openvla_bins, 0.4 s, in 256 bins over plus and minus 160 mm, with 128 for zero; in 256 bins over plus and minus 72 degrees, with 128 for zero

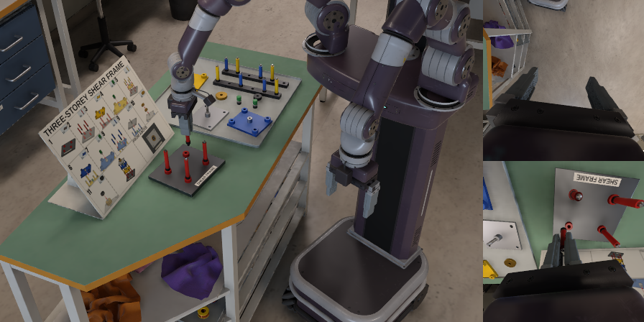R -165 -96 1882, 2 76 66, -26 64 -72, 11. L 247 88 1428, 2 76 65, 71 44 -55, 94. Base. Camera 2031, -2 -76 -65

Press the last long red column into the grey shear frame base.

123 133 125 128 128 127 0 128 128 128 128 128 128 255 128 128 128
